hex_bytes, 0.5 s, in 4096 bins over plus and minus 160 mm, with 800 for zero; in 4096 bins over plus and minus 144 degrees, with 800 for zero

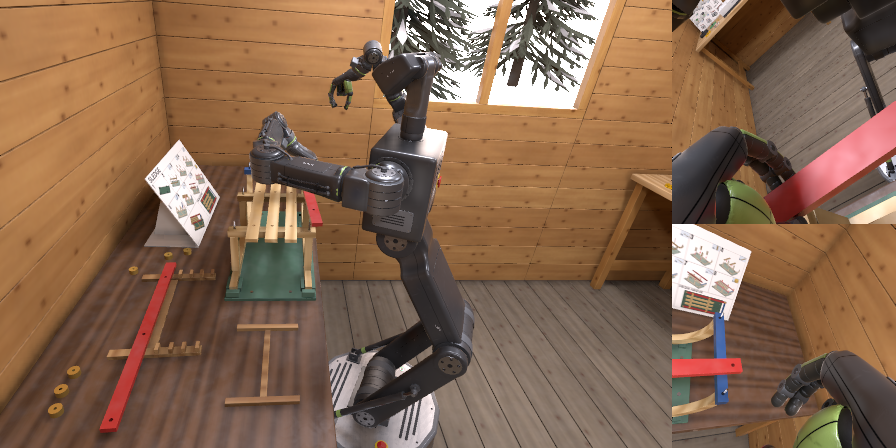R 42 353 1575, 0 100 0, -87 0 49, 34, tips 15 22 125, 24 71 126, 6 72 126, -10 40 66, -22 39 60. L -67 566 1327, -1 100 6, -99 0 -17, 28, tips 16 -26 125, 24 -68 126, 6 -69 125, -10 -42 56, -22 -42 51. Base. Camera 831, 4 48 87, 100 -7 0

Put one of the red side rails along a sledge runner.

8067FF7FF800800800A3B8008008008008008008008008008008008008008008007A07888808037FF82CDE77F1809800800800800800800800800800800800800800800800800
